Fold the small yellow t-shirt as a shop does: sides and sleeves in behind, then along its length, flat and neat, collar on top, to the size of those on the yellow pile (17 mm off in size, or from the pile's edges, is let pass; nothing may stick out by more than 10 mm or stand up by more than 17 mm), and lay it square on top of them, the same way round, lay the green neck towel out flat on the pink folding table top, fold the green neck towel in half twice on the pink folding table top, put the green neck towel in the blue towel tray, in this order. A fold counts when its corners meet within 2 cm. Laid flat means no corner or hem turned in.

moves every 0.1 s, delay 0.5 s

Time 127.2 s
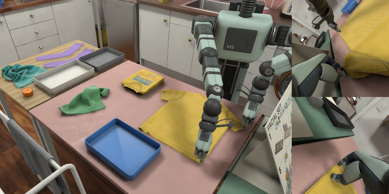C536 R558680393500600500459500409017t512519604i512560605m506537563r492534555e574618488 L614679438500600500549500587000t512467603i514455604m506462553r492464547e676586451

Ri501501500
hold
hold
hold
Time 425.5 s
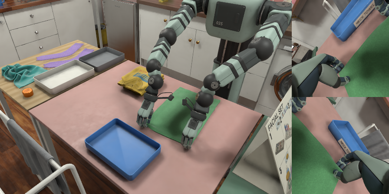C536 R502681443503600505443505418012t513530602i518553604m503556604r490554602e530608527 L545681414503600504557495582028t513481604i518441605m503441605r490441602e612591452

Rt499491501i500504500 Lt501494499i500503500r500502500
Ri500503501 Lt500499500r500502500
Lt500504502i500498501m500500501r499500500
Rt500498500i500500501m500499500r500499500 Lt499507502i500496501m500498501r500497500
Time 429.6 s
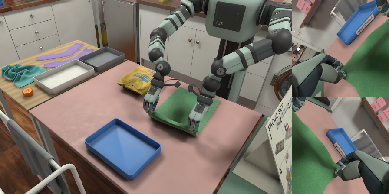C536 R509666452498600497443496418003t513535602i517550604m504551604r490547602e518614545 L551666423498600497557504582001t513464602i518450605m504450604r489455602e623579444

R510485513498500502500e494495506 L510486513498500502500
R510487514e494495505 L510488513498500502500
R510489513498500501500e495496505 L509489513498500501500
R509491513498500501500e497500506 L509491513498500501500
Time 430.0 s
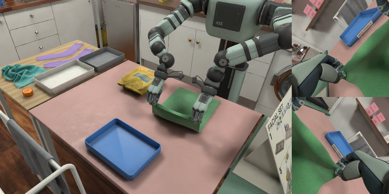C536 R513660457496600494443493418003t513535602i517550604m504550604r490547602e516615550 L554659428496600494557507582001t513464602i518450605m503451605r489455602e626574442

R508492512499500501500e497500505 L508492512498500501500
R507493510499500501500e498497503 L507493509498500501500
R504496505499500501500 L504495505
hold
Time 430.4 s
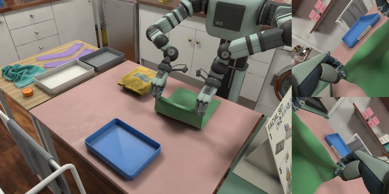C536 R517653463494599490443488419003t513535602i517550604m504550604r490547602e513612554 L559653434493599491557511582001t513464602i518450605m503451605r489455602e629570441

hold
hold
hold
hold
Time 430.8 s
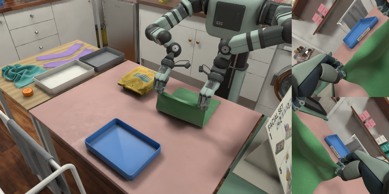C536 R519651467492599488443486419003t513535602i517550604m504550604r490547602e512612556 L561650437492599488557514581001t513464602i518450605m503451605r489455602e630568441

R502498501
hold
R502499501 L501500501
hold
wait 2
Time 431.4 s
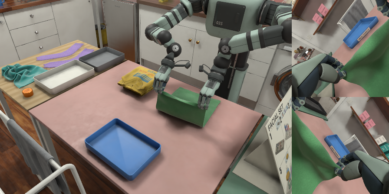C536 R519651467492599488443486419003t513535602i517550604m504550604r490547602e512612556 L561650437492599488557514581001t513464602i518450605m503451605r489455602e629568441

B495500500
B483499500
B468497500
B455496499
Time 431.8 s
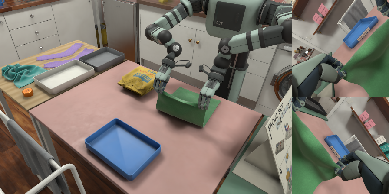C536 R520651467492599488443486419003t513535602i517550604m504550604r490547602e512612555 L561651437492599488557514581001t513464602i518450605m503451605r489455602e629568441

B448496499
L502497504 B448496499
B453496500
B464497500
